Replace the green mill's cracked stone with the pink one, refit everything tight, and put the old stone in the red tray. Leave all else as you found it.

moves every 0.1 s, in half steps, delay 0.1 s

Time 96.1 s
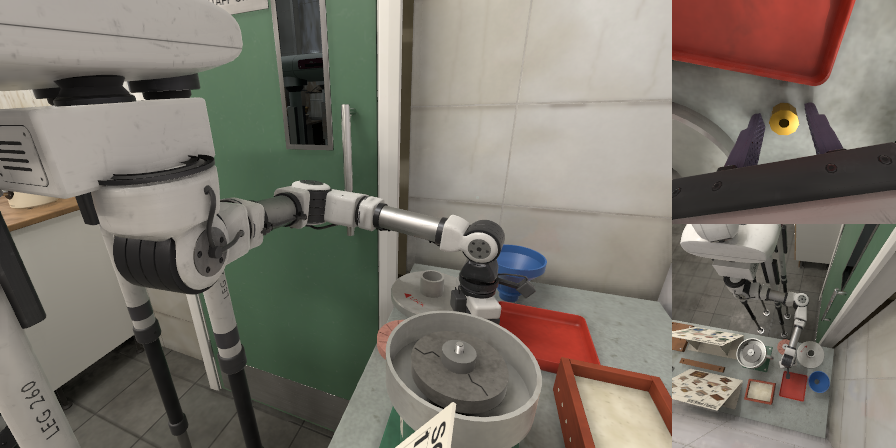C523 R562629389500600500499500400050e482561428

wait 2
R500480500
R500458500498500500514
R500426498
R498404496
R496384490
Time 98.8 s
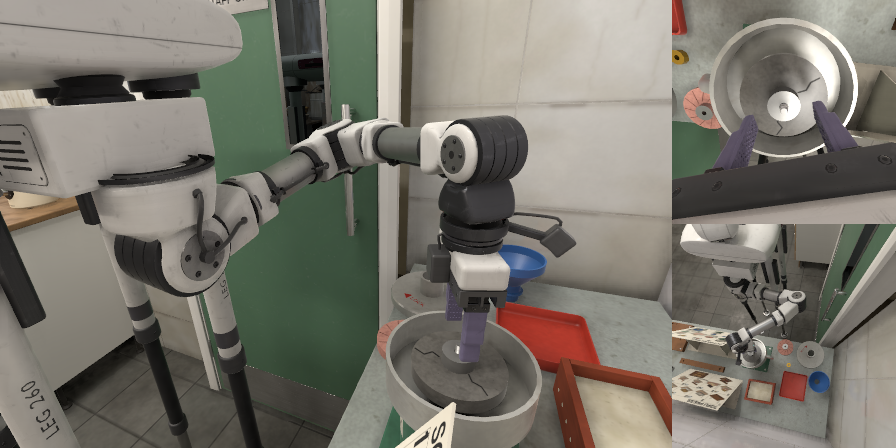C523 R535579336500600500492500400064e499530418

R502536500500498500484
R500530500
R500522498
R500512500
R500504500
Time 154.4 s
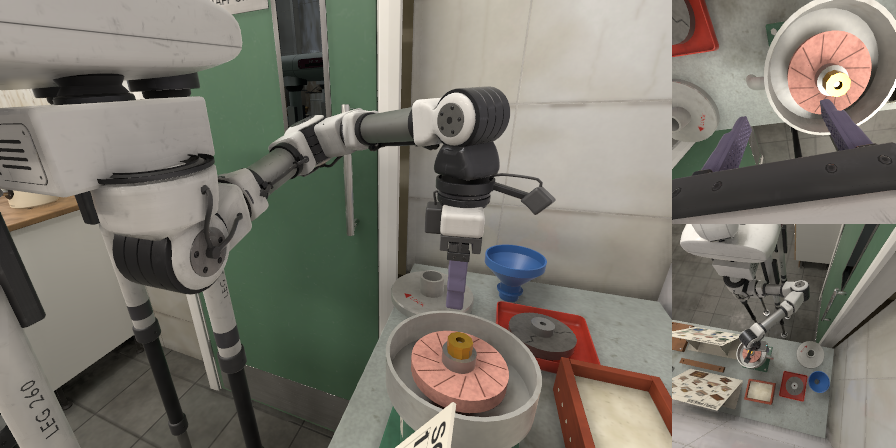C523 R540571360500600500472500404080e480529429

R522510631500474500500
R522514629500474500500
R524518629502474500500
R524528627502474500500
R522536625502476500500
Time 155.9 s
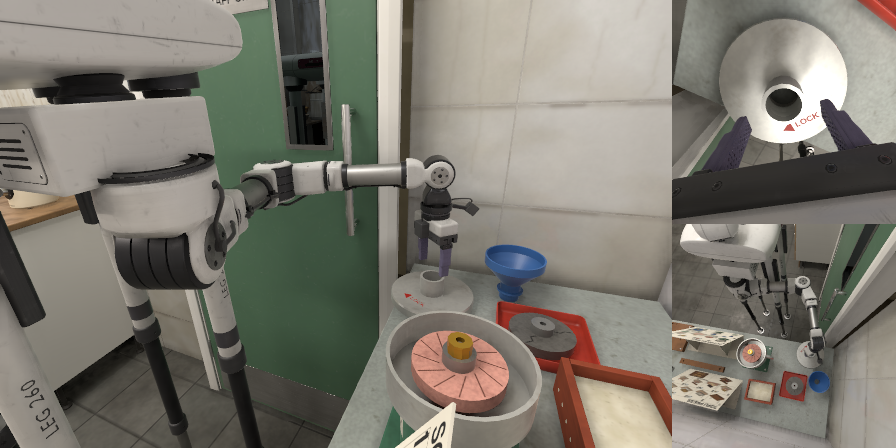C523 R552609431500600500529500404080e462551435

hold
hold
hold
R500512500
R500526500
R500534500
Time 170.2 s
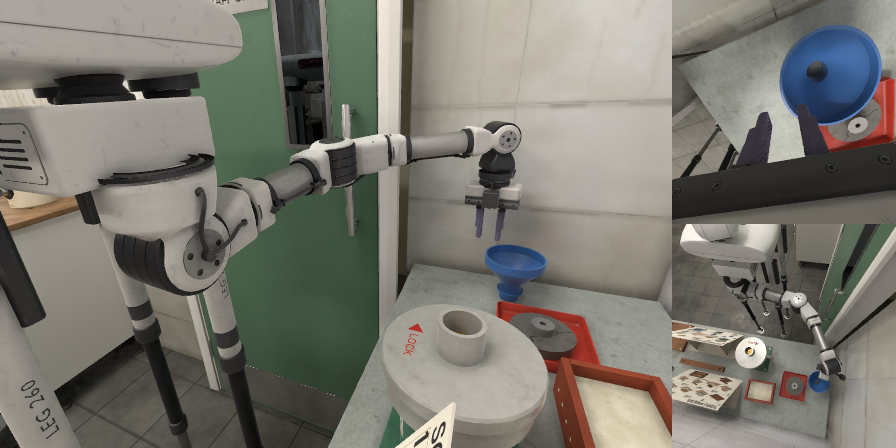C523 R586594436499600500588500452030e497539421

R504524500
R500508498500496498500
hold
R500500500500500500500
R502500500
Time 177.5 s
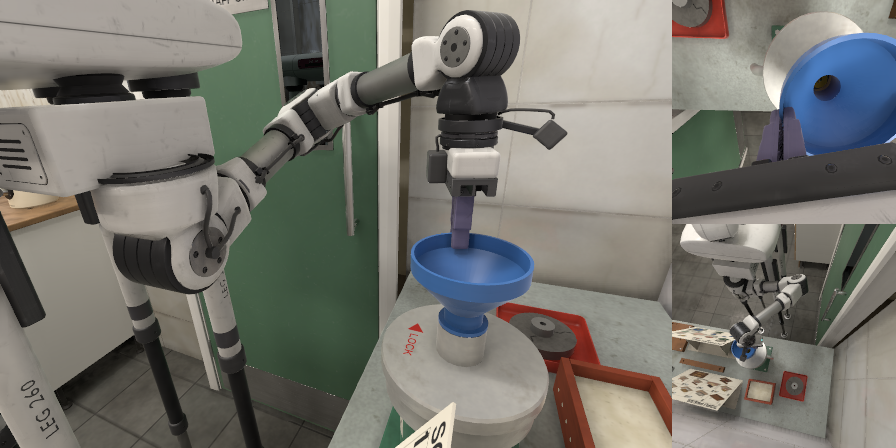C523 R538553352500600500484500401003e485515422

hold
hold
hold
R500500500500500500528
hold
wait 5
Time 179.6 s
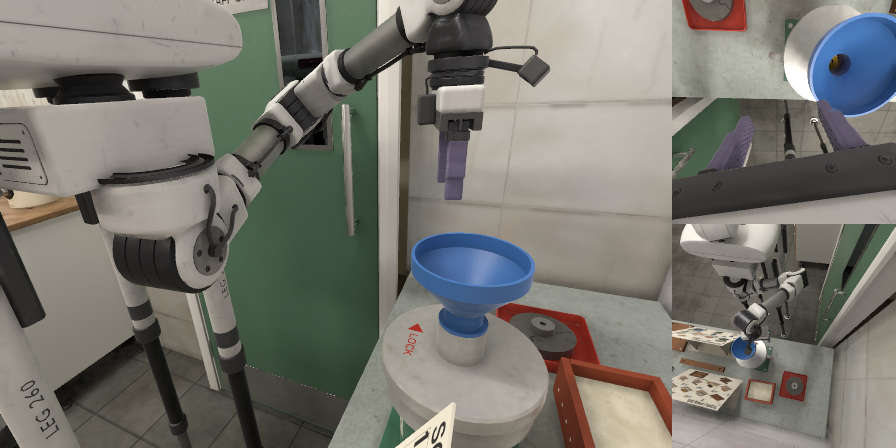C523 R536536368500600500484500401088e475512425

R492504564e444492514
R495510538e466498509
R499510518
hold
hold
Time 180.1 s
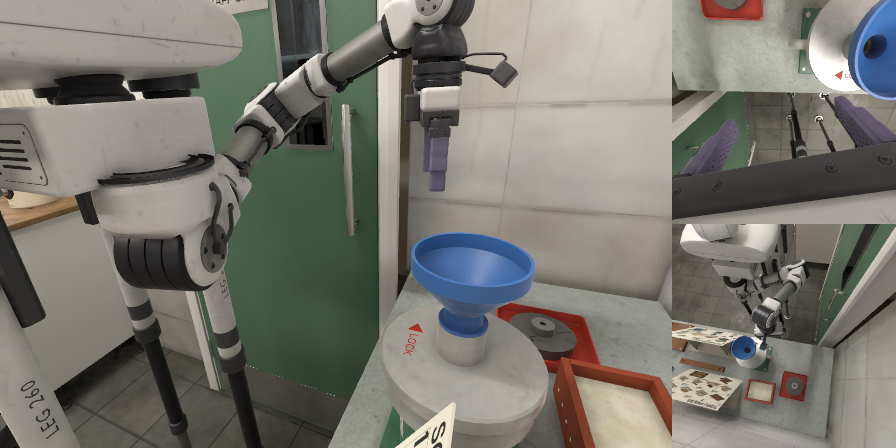C523 R535537378500600500484500401110e467512427

R500500498
hold
hold
hold
hold
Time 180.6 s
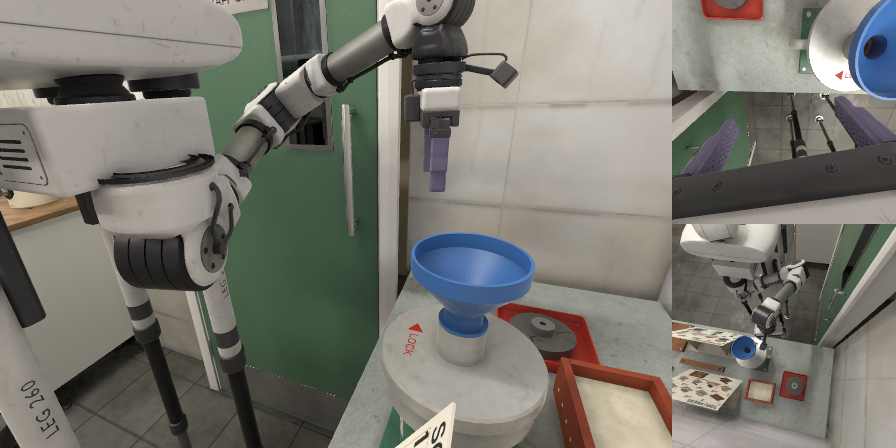C523 R535537377500600500484500401110e467512427

hold
hold
hold
hold
hold
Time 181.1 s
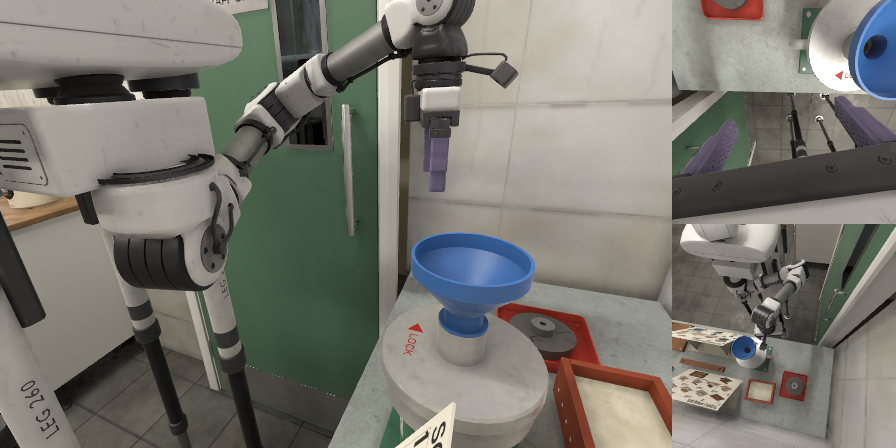C523 R535537377500600500484500401110e467512427

done
